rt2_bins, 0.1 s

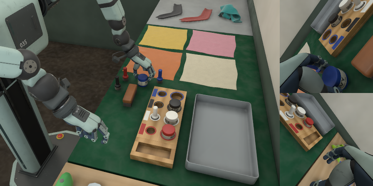R 464 -246 140, -1 0 -100, 100 3 -1, 55, tips 12 5 104, 20 73 105, 5 74 105, -8 34 55. L 495 187 40, 0 0 -100, -100 -1 0, 47, tips 13 -8 105, 20 -66 105, 5 -68 105, -8 -34 56. Base. Camera 717 -619 681, -21 72 -66, 96 28 -1

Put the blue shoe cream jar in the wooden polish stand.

0 128 128 128 128 128 128 79 128 128 128 128 128 128 128 128 128 128 128 128 128 128 128 128 128 128 131 128 127 128 128 128 128 128 129 128 128 128 128 128 128 128
